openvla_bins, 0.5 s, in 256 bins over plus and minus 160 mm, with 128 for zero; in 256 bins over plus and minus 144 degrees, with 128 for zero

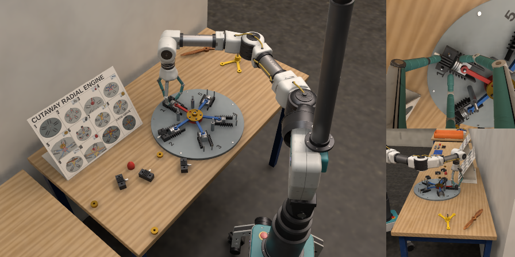R -108 -139 1831, 0 65 76, 75 50 -43, 46, tips 0 -31 200, 25 14 199, -25 14 199. Base. Camera 1346, -1 -65 -76

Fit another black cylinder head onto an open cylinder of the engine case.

103 160 75 128 123 123 64 128 127 129 130 130 129 126 130 129 128 128 128
